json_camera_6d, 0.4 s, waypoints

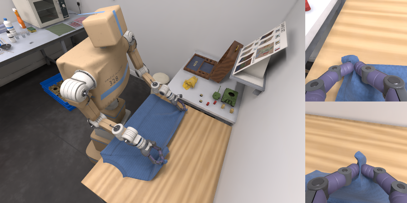R 54 324 868, 73 63 26, -35 68 -64, 0, tips 0 -3 145, 0 13 146. L 254 61 1236, 71 62 32, -32 69 -65, 0, tips 0 5 147, 0 -11 147. Base. Camera 1795, 10 -65 -75
{"right": {"position": [0.054, 0.324, 0.868], "rotation": [0.578, -0.380, -0.723, -0.355, 0.680, -0.641], "gripper": 0.000, "thumb": [0.000, -0.003, 0.145], "index": [0.000, 0.013, 0.146]}, "left": {"position": [0.254, 0.061, 1.236], "rotation": [0.624, -0.359, -0.694, -0.318, 0.695, -0.645], "gripper": 0.000, "thumb": [0.000, 0.005, 0.147], "index": [0.000, -0.011, 0.147]}, "base": [0.000, 0.000, 0.000]}

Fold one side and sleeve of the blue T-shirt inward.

{"right": {"position": [0.052, 0.320, 0.868], "rotation": [0.576, -0.383, -0.722, -0.355, 0.679, -0.643], "gripper": 0.000, "thumb": [0.000, 0.027, 0.123], "index": [0.000, -0.030, 0.115]}, "left": {"position": [0.252, 0.058, 1.236], "rotation": [0.623, -0.361, -0.694, -0.318, 0.694, -0.646], "gripper": 0.000, "thumb": [0.000, -0.030, 0.122], "index": [0.000, 0.035, 0.112]}, "base": [-0.039, 0.058, -0.098]}
